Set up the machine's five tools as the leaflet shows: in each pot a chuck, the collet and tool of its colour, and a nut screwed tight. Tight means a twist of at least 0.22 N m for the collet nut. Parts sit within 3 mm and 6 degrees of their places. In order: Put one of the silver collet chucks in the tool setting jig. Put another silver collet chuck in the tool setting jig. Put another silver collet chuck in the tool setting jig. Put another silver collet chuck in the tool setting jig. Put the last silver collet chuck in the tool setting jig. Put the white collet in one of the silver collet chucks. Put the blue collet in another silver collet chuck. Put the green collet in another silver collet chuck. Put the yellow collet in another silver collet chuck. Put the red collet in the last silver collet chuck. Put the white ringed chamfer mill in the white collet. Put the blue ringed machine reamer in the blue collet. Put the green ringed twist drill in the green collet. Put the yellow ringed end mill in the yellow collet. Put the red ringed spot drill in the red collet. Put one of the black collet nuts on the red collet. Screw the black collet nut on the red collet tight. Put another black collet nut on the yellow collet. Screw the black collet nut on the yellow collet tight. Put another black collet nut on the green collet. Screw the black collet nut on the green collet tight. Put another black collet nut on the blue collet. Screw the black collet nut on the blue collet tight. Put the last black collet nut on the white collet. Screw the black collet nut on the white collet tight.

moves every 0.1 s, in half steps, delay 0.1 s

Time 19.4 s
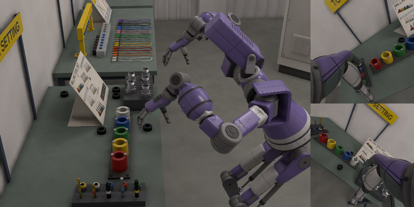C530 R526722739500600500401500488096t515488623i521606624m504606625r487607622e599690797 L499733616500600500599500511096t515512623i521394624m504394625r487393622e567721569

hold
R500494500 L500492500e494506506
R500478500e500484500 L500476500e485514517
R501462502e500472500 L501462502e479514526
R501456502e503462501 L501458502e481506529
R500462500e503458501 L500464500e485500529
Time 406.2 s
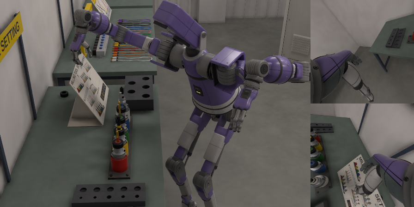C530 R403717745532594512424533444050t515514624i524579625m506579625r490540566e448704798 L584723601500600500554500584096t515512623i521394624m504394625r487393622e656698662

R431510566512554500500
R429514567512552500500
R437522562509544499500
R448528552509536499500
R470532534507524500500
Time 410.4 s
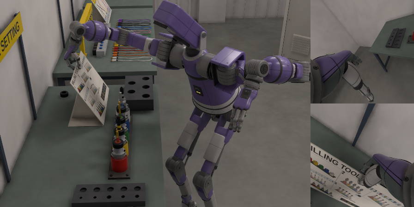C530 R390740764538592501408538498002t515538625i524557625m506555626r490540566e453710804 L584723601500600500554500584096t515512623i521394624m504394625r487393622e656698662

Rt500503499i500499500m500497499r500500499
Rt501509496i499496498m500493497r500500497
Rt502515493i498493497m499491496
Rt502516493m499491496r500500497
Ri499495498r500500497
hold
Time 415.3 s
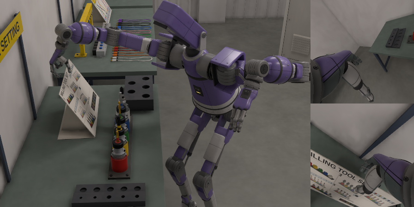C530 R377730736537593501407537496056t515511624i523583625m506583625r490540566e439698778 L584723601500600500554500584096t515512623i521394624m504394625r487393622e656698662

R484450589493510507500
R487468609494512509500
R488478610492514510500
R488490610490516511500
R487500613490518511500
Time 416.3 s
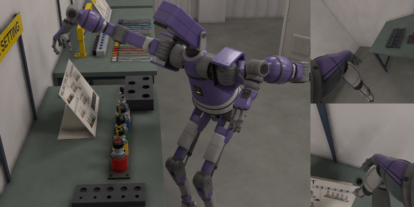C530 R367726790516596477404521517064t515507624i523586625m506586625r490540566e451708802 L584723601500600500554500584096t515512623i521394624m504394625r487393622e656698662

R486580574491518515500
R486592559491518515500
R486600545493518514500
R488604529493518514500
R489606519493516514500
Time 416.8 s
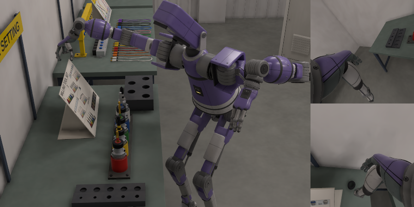C530 R363749806499595468406510532064t515507624i523586625m506586625r490540566e461716813 L584723601500600500554500584096t515512623i521394624m504394625r487393622e656698662

R489612509493516514500e520526516
R490612499494514513500e510522508
R492604491495512510500e500514500
R492594488497510509500e493510493
R492570488497506507500e485506488
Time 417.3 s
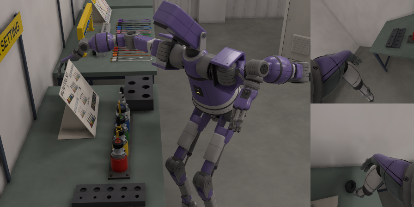C530 R360778807485592464410502543064t515507624i523586625m506586625r490540566e463721814 L584723601500600500554500584096t515512623i521394624m504394625r487393622e656698662

R495548489498504504500e486504490
R497524492
hold
hold
R500500500
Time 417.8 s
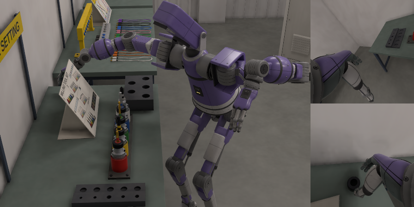C530 R359786805482591464411500546064t515507624i523586625m506586625r490540566e461721812 L584723601500600500554500584096t515512623i521394624m504394625r487393622e656699662

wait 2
R500514493t500503500i500499500
R497530485t501508500i500497500m500497499e483484485
R494542480t500504500m500498500e471478473
R491546479t500504500
R492540484t500509500i500495500m500495500r500500499
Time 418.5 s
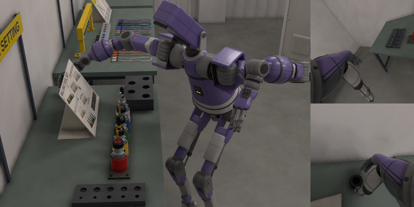C530 R358793801482591464411501546057t515512624i523584625m506584625r490540566e456718807 L584723601500600500554500584096t515512623i521394624m504394625r487393622e656698662

R492528488501500502500t500504500r500500501
R495516496t500504500i500495500m500495500
R497508499t500498500i500495500m500495500r500500501
Ri500495500m500495500
Ri501500500m500495500
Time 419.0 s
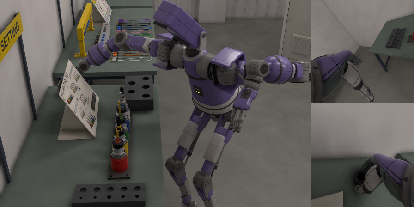C530 R357798799481591464411500546047t515516624i523578625m506578625r490540566e452717803 L584723601500600500554500584096t515512623i521394624m504394625r487393622e656698662

Rt500508500i500499500m500499500r500500499
Rt501516498i500496499m500497499r500500497
Rt501523496i499491499m500493498
Rt501519496r500500497
Rt501520496i499488498m500489497r500500497
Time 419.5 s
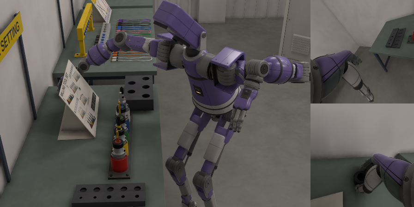C530 R357798800481591464411500546043t515519624i524577625m506577625r490540564e452717803 L584723601500600500554500584096t515512623i521394624m504394625r487393622e656698662

hold
Rr500500497
Rr500501497
R500496500
R502478499500498500500r500501497
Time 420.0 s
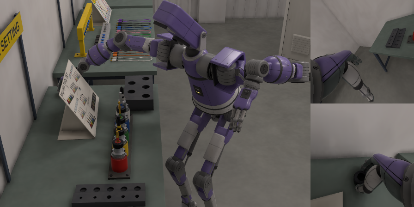C530 R357798800481591464411500546043t515518624i524576625m506577625r490541559e452717803 L584723601500600500554500584096t515512623i521394624m504394625r487393622e656698662

R500454500500494500500
R500426500500488500500e530496535
R502406499500482500500t502520496i499490499r500501499
R505396497500476500500
R506390494498472501500
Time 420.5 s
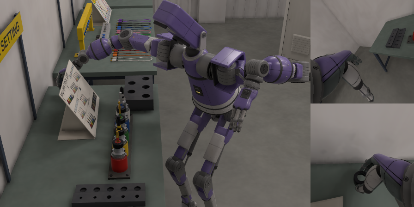C530 R357781800485592463407500536043t515518624i524576625m506577625r490542556e460717812 L584723601500600500554500584096t515512623i521394624m504394625r487393622e656698662

R508390490498470501500
R511392488497468499500
R515392483499464498500
R520392480500464500500
R524396475500464500500
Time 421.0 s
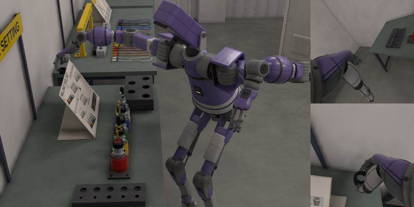C530 R361752797497592460400500508043t515518624i524576626m506577625r490542556e461715813 L584723601500600500554500584096t515512623i521394624m504394625r487393622e656698662

R531398471499462498500
R537402465497460499500
R542408458498458501500
R549416454500458500500t503520496i499489498r500501499
R556422447499458498500
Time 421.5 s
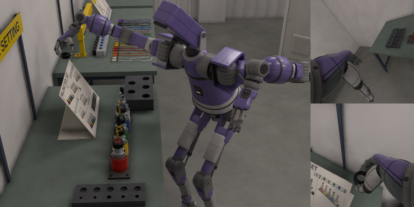C530 R371726789510592461404499473043t515518624i524576626m506577625r490542556e457710809 L584723601500600500554500584096t515512623i521394624m504394625r487393622e656698662

R564430440499458498500
R570442436499456498500
R577454431499456498500
R580466429499456498500e500508504
R582480428499458498500e504510507
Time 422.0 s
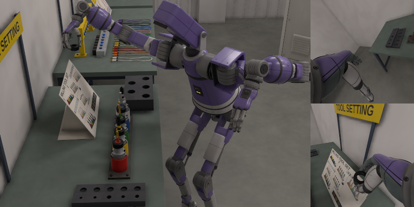C530 R390711773524592468421500439043t515518624i524576626m506577625r490543555e457710809 L584723601500600500554500584096t515512623i521394624m504394625r487393622e656698662

R582490428499458498500e508510509
R585500426499458498500e509510511
R584510427498460497500e508510509
R585518426498460497500e508510509
R584524427499460498500e507508507
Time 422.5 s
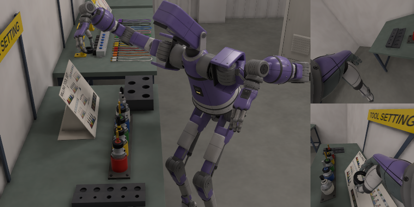C530 R413710755534592480449500414043t515518624i524576626m506577625r490543555e459713812 L584723601500600500554500584096t515512623i521394624m504394625r487393622e656699662

R582532428499462498500e506508506
R579536430498464497500e504508502 Le501496502
R580542432498464497500
R578548433498466497500
R576558434500470496500
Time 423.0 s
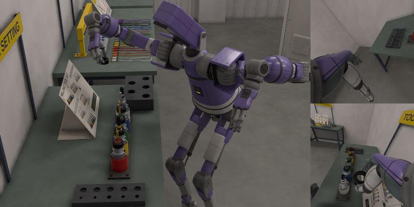C530 R435720738538592492480500402043t515518624i524576626m506577625r490543555e461715813 L584723601500600500554500584096t515512623i521394624m504394625r487393622e656698662

R574560438498472497500
R567562445499474498500
R553562454499480498500
R533554469498486497500
R517540486
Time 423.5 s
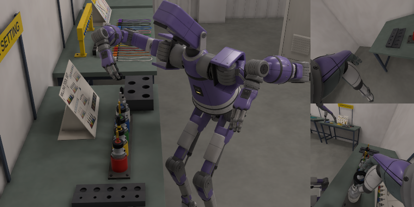C530 R451736725540592502503501400043t516518624i524576626m506577625r490543555e460714812 L584723601500600500554500584096t515512623i521394624m504394625r487393622e656698662

R507522496499498498500
R503508498
hold
hold
hold
R502500496504500500500
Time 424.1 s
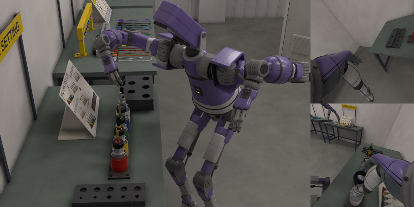C530 R453740724540591502505500400043t515518624i524576626m506577625r490543555e460714812 L584723601500600500554500584096t515512623i521394624m504394625r487393622e656698662

R505506490507500500500
R505522492506500501500
R502538496
R501550502e508508505
R501554502e507508503
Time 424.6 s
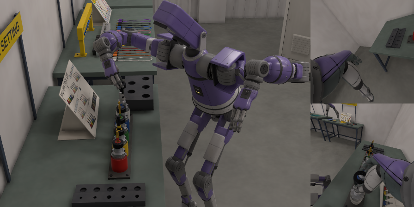C530 R453746723540592505505504400043t515518624i524576626m506577625r490543555e459714811 L584723601500600500554500584096t515512623i521394624m504394625r487393622e656699662

R500554500e507508503
R500550500
R500542500
R500530500
R500520500m500491498
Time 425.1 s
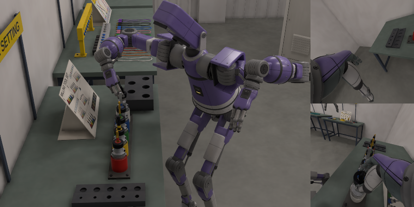C530 R453759723540591505505503400043t515518624i524576626m506577625r490543555e460715812 L584723601500600500554500584096t515512623i521394624m504394625r487393622e656698662

R500518500
R500516500
R498514501
R500508500
hold
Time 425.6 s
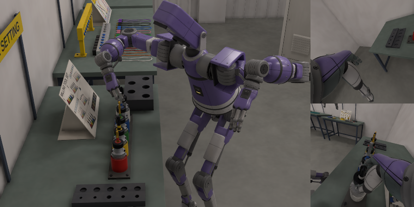C530 R453763723540592505505503400043t516518624i524575625m507576625r490543555e460715812 L584723601500600500554500584096t515512623i521394624m504394625r487393622e656698662

hold
R500502500500514500500
R501502502502530499500
R500502504502548499500
R500504504500562500500t502517497i499493499m499494499e558510539
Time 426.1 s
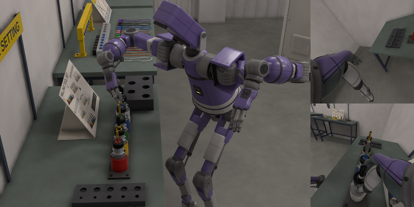C530 R453763723541591497484504401043t515518624i524575625m507576625r490543555e465716816 L584723601500600500554500584096t515512623i521394624m504394625r487393622e656698662

R502502503500556500500t501506500i499498500m500498500
R501502502500538500500t500499500i500501500m500501500
R499502498504502500500t501499500i500501500m500501500
R500500496508464502500t501498500i500502500m500502500
R499500491511430502500t501498500i500502500m500502500
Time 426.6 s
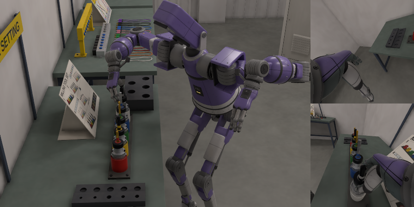C530 R453764723539592493469506405047t515515625i524577625m507578625r490543555e469716819 L584723601500600500554500584096t515512623i521394624m504394625r487393622e656698662

R501500490514408503500t500496500i500505500m500504500r500499502
R502498489513402506500i500504500m500503500r500499505
R505498490511398510500t500498500r500499506
R506498494507398507500r500499505
R505500497503400505500t500501500i499500500r500499505e442484414
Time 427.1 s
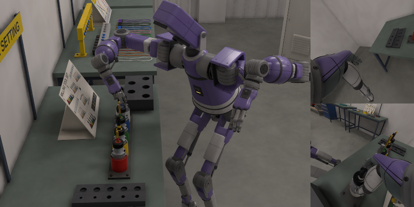C530 R454763722521593532554516417055t515512625i524581625m507582625r490542561e447711796 L584723601500600500554500584096t515512623i521394624m504394625r487393622e656698662

R508500497501398502500r500499504
R508498497501398502500r500499503
R507500500500398500500r500499502
R506500501500400500500e477488427
R507500503500400500500
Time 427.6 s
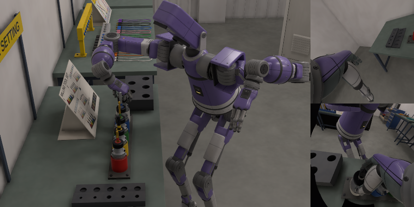C530 R454763722485593535598517496054t515512625i523581625m507582625r490540566e437708775 L584723601500600500554500584096t515512623i521394624m504394625r487393622e656698662

R507500503500402500500t500503500i500497500m500497500
R505502504500400500500t500505500i500495500m500495500e491492449
R503500505500402500500i500495500
R503498505501420502500t500504500i500495500m499500500e497480473
R501500502501444502500t500503500i500498500m500498500e500470481 Le502494503
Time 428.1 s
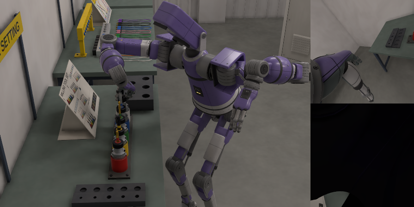C530 R454763723463592511566518573047t515516625i524577626m506579625r490540566e435705764 L584723601500600500554500584096t515512623i521394624m504394625r487393622e656698662

R498502501500470500500t500511498i500495499m500494499r500501498
R500500500t501518496i499491498m500490497r500500497
Rt501518496i499490498
R500500500t501520496i499488499m500488498r500500497
R500500500500504500500r500500497
